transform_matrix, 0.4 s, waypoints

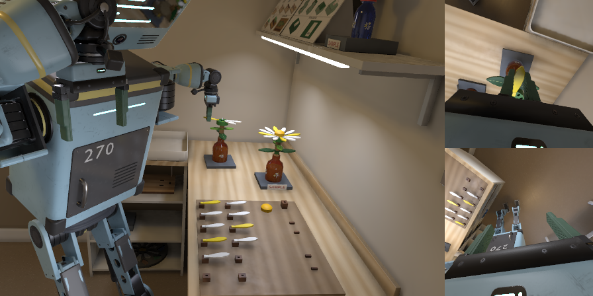R 303 -206 519, 0 0 -100, 0 -100 0, 110. L -118 759 243, -1 -2 -100, -68 73 0, 19. Base. Camera 828 -592 733, -50 79 -36, 83 56 7
right matrix: 1.000 0.000 0.002 0.303 0.000 -1.000 0.002 -0.206 0.002 -0.002 -1.000 0.519; gripper: 0.110
left matrix: -0.734 -0.679 -0.013 -0.118 -0.679 0.734 -0.019 0.759 0.022 -0.005 -1.000 0.243; gripper: 0.019
base: 0.000 0.000 0.000

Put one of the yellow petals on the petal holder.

right matrix: 1.000 0.000 0.002 0.302 0.000 -1.000 0.001 -0.205 0.002 -0.001 -1.000 0.520
left matrix: -0.734 -0.679 -0.014 -0.118 -0.679 0.734 -0.018 0.759 0.022 -0.004 -1.000 0.244; gripper: 0.034
